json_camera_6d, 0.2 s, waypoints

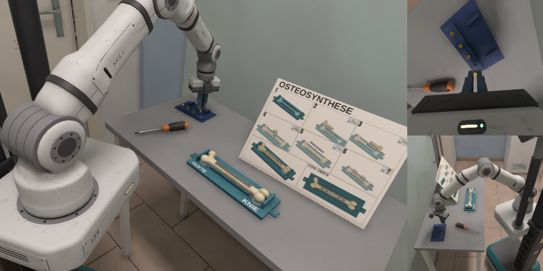R -9 -119 1129, -13 82 56, 93 -10 36, 7. Base. Camera 596, 12 -82 -56
{"arm": {"position": [-0.009, -0.119, 1.129], "rotation": [-0.354, -0.561, 0.748, 0.927, -0.103, 0.361], "gripper": 0.007}, "base": [0.000, 0.000, 0.000]}

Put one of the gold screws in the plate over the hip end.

{"arm": {"position": [0.003, -0.114, 1.075], "rotation": [-0.546, -0.525, 0.652, 0.828, -0.222, 0.515], "gripper": 0.000}, "base": [0.000, 0.000, -0.001]}
